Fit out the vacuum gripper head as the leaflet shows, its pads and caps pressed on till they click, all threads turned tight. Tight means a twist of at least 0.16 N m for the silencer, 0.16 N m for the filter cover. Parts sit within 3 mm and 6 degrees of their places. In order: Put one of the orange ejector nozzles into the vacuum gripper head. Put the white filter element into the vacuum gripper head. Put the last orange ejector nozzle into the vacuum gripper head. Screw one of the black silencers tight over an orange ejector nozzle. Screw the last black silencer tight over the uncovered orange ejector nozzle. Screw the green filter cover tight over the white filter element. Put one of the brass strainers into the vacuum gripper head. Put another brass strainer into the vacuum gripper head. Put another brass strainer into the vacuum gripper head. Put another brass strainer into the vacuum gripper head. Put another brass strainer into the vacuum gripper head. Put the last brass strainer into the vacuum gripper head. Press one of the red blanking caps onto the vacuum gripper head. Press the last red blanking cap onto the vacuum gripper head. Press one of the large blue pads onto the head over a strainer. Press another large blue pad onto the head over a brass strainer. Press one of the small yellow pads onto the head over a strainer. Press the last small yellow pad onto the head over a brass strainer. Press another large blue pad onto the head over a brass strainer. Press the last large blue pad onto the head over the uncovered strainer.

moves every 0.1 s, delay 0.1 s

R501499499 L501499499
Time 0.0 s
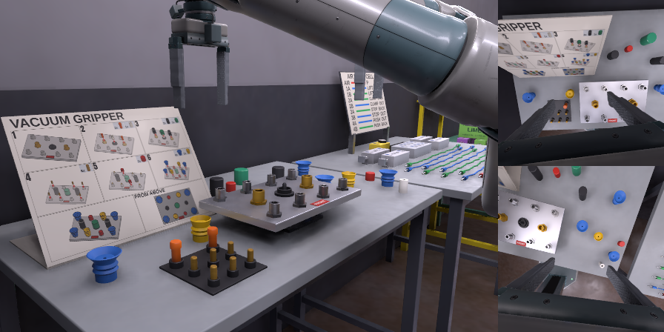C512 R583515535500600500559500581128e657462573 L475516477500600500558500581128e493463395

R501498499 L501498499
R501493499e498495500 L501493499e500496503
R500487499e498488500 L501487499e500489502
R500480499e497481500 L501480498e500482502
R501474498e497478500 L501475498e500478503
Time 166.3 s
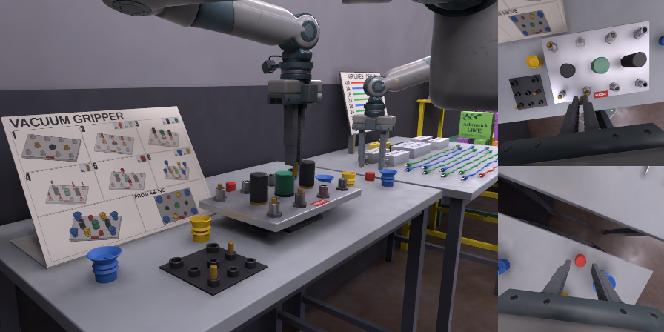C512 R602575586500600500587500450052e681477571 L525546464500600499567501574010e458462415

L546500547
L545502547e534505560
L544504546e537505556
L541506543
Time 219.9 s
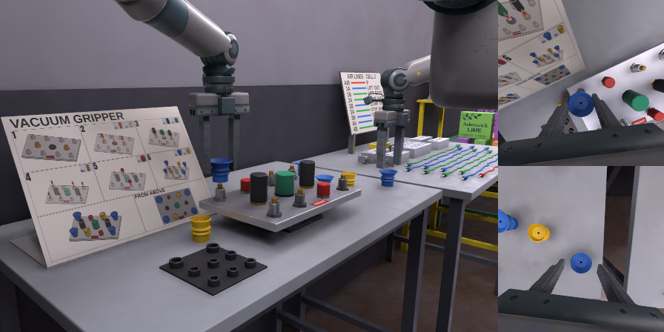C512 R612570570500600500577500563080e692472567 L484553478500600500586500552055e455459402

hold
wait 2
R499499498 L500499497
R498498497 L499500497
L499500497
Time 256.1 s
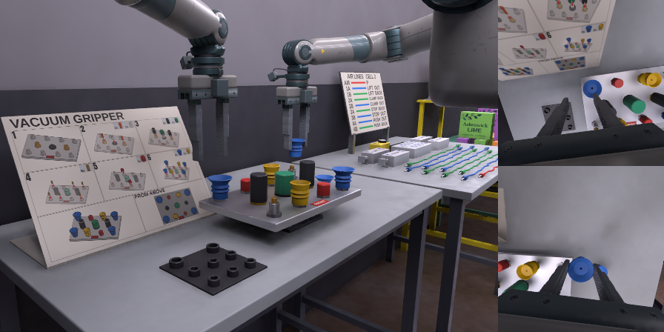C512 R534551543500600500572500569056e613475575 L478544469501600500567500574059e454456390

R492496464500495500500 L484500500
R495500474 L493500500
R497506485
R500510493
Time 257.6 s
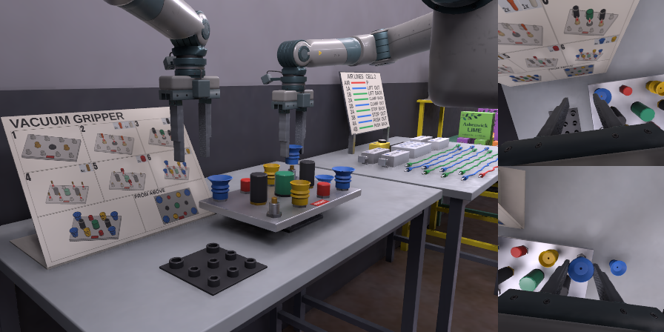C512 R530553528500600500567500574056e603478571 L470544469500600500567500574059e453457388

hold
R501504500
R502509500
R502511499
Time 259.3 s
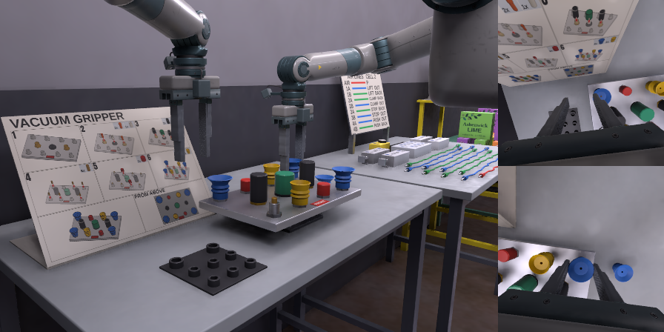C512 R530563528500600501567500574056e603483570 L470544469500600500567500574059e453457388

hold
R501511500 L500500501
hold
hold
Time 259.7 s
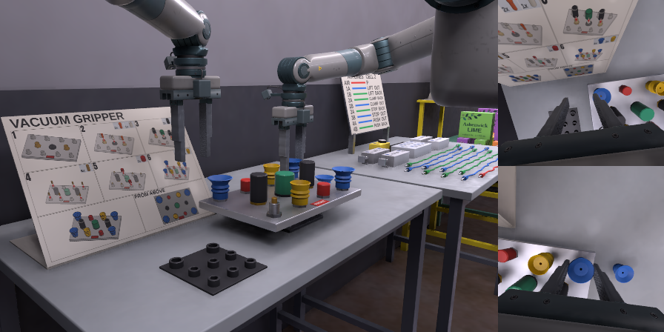C512 R530564528500600500567500574057e603484570 L470544469500600500567500574059e454457388

R501504500
R501500500
R501498500
R501496500
hold
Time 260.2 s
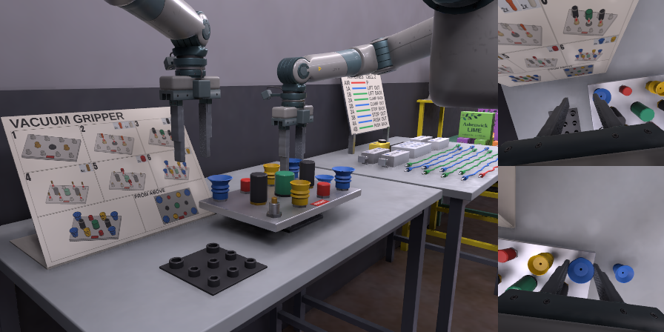C512 R530564528500600500567500574056e603484570 L470544469500600500567500574059e454457388

hold
R501496500500500500515
hold
hold
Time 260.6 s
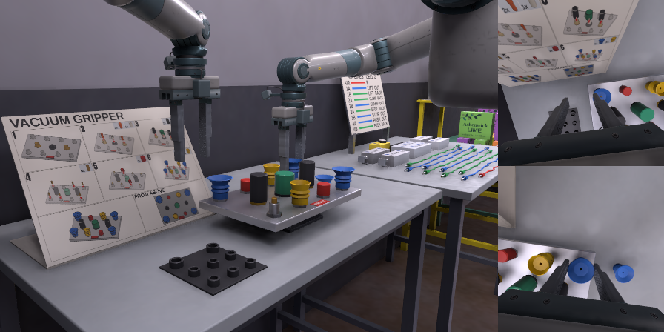C512 R530563528500600500567500574072e603484570 L470544469500600500567500574059e453457388

hold
R501499499
R501495499
R501489499
R501481500
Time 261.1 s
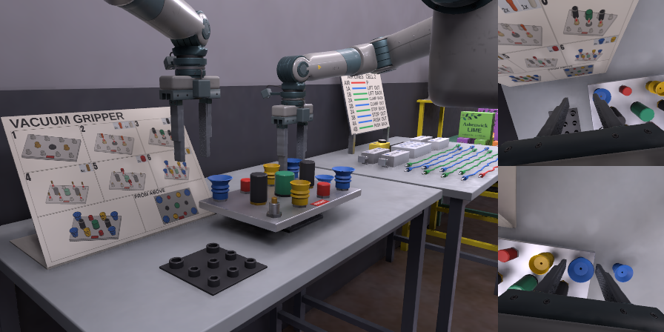C512 R530562528500600500567500574071e603483570 L470544469500600500567500574059e453457388

R503475501
R509473505
R517475511
R527483519e529486512
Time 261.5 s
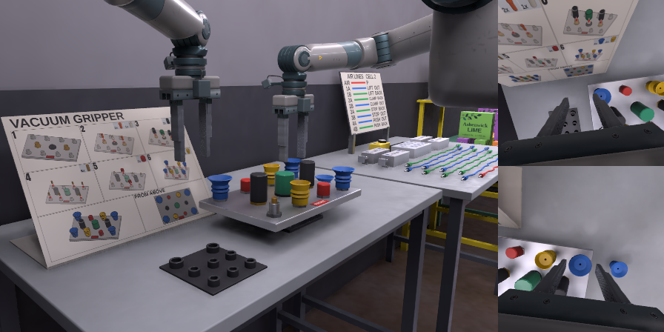C512 R531555529500600500567500574071e604479572 L470544469500600500567500574059e453457388

R535491525500500500508
R539502529
R541511530
R539520529
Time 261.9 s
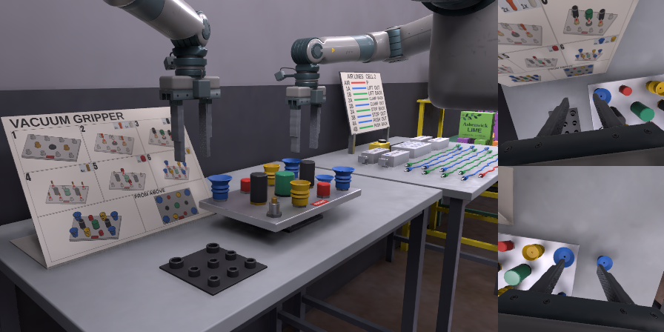C512 R541551537500600500567500574079e617475576 L470544469500600500567500574059e453457388

R536527527
R530531522
R523532516
R514529509
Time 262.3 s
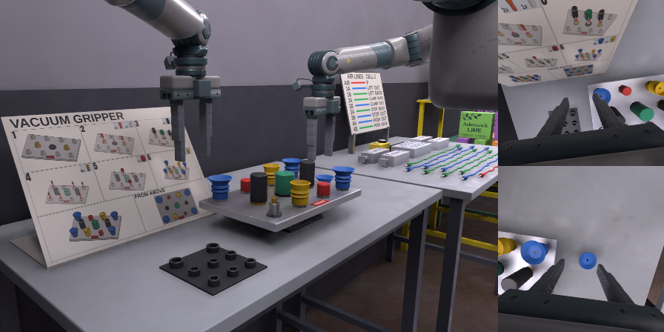C512 R553558546500600500567500574079e632478578 L470544469500600500567500574059e453457388

R507525504
R502515501
hold
hold
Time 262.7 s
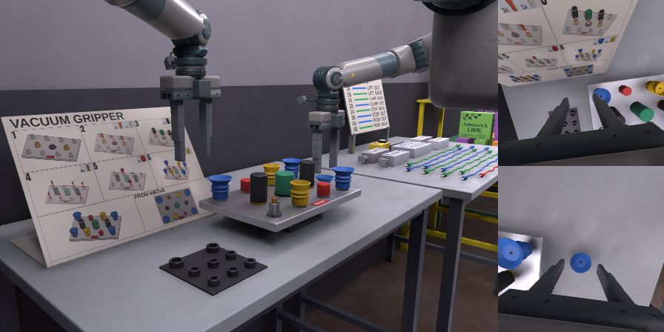C512 R557569550500600500567500574079e636483578 L470544469500600500567500574059e453457388

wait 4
R500499499
hold
hold
hold
R501506500
R501513500
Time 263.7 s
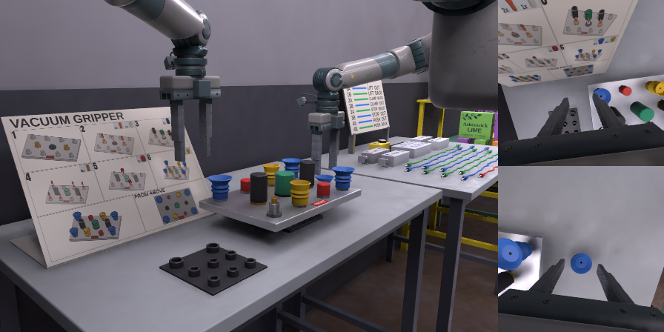C512 R557569550500600500567500574079e635483578 L470544469500600500567500574059e453457388

R501519499
R500521499
R500519499
R500514499
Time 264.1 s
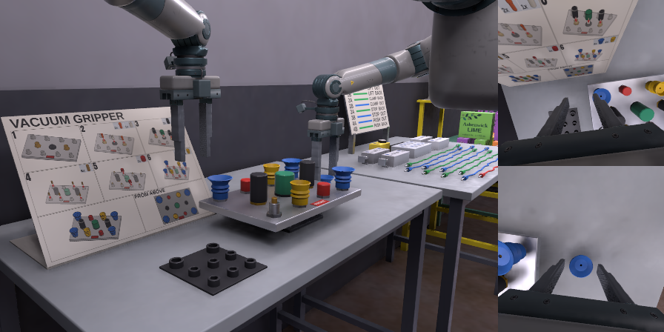C512 R557575550500600500567500574079e635486577 L470544469500600500567500574059e453457388

R501509499
hold
hold
hold
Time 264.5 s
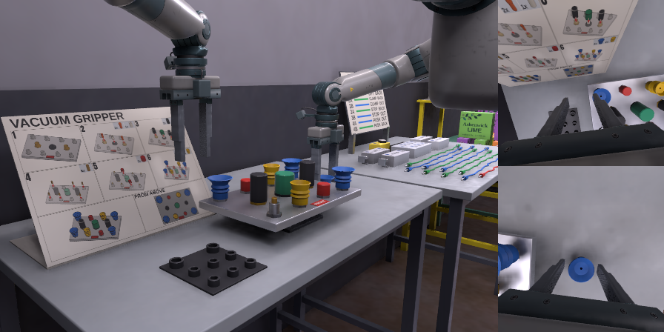C512 R557579550500600500567500574079e634488576 L470544469500600500567500574059e453457388

R500499499500500500467
hold
hold
hold
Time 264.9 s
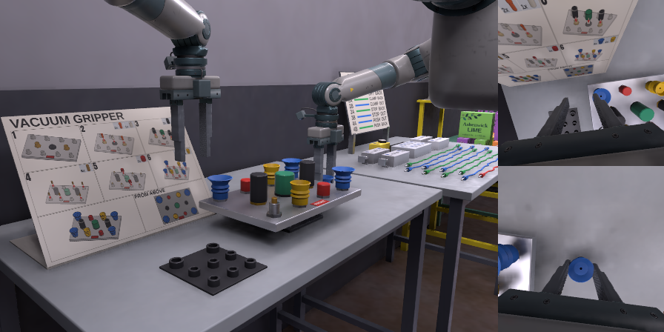C512 R557580550500600500567500574053e634488576 L470544469500600500567500574059e453457388

R501500500
R501500500500500500493
R501499500500500500504
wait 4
R501495499500500500490e498495501
R500489498
R498480493
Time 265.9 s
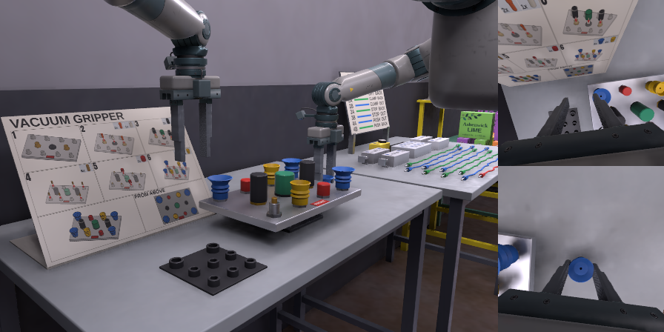C512 R557579550500600500567500574052e634488576 L470544469500600500567500574059e453457388

R496474487
R492466479
R489461473
R487458467
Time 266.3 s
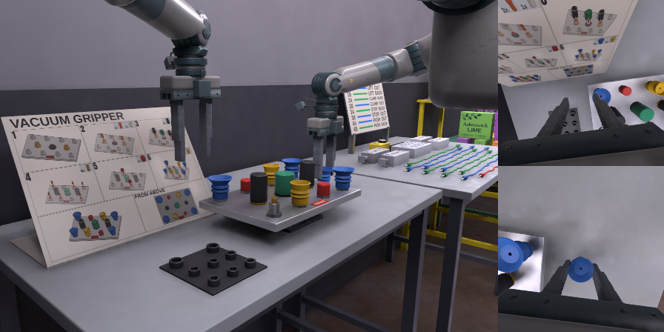C512 R556571546500600500567500574052e632484577 L470544469500600500567500574059e453457388

R485457462
R483457457
R481458453
R479462450e452484492
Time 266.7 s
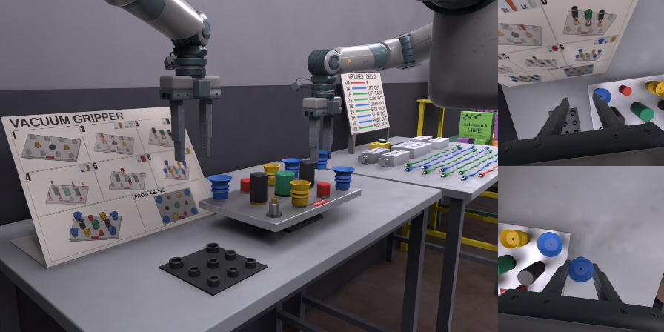C512 R551558536500600500567500574052e623479577 L470544469500600500567500574059e453457388

R477466447e447485488
R476473444e442487483
R475479442e442494479
R474486440e440497474
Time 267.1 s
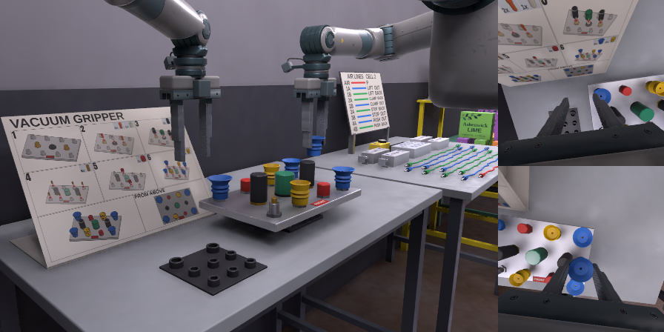C512 R542544515500600500567499574052e604473573 L470544469500600500567500574059e453457388

R473491439
R473496439
R473499440
R474502440
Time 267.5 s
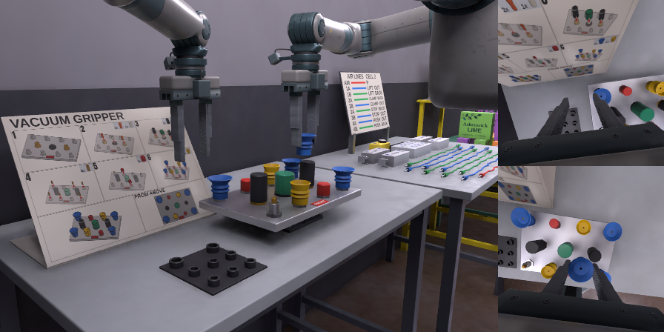C512 R533540494501600500567499574052e582473562 L470544469500600500567500574059e453457388

R474505440
R474508440
R474510442
R476512446
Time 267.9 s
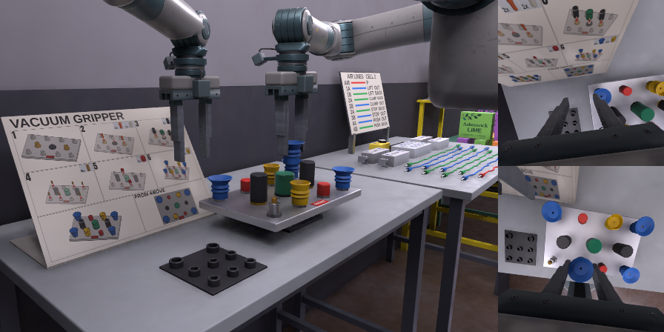C512 R523542472501600500567499574052e564475546 L470544469500600500567500574059e453457388

R479513452
R484514462
R489514472
R494513484
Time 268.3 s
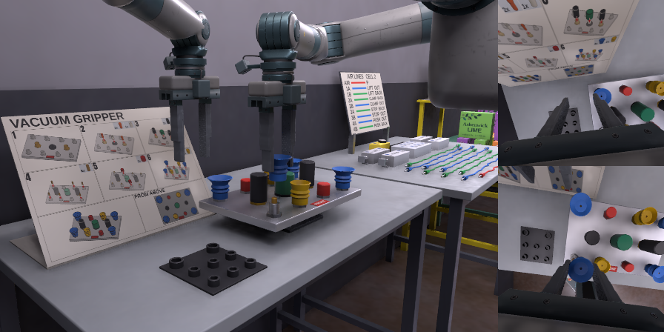C512 R515547454501600500567499574052e552479530 L470544469500600500567500574059e454457388

R498512493
R500510498
R502507500500500501500
R502504500
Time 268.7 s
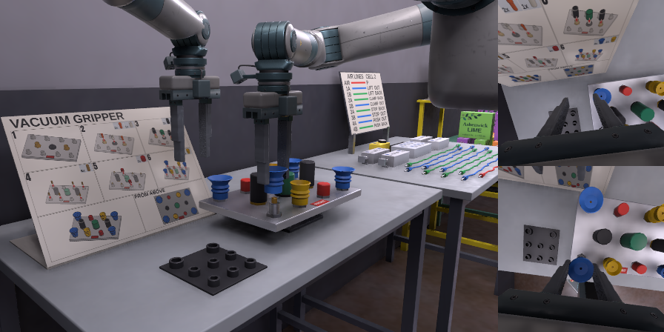C512 R513552450501600500567499574052e550482526 L470544469500600500567500574059e453457388

hold
hold
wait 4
R502498501
hold
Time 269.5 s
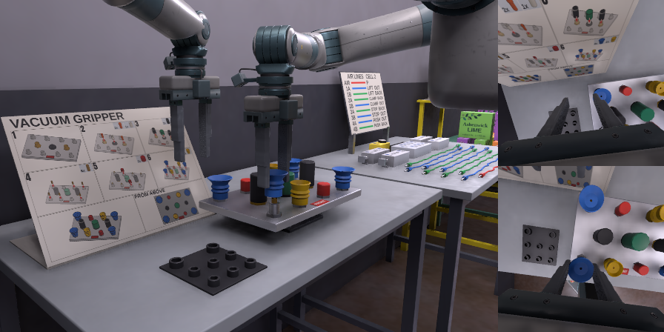C512 R513553450500600500567500574052e551482526 L470544469500600500567500574059e454457388

hold
hold
R502504500
R502509500
R503511500
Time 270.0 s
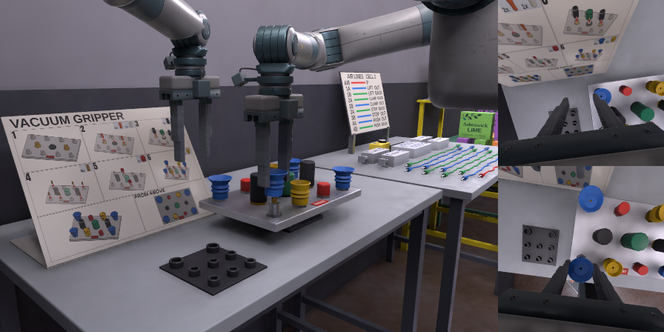C512 R513553450500600500567500574052e551483526 L470544469500600500567500574059e454457388

R502510500
R502508500
R501507500
hold
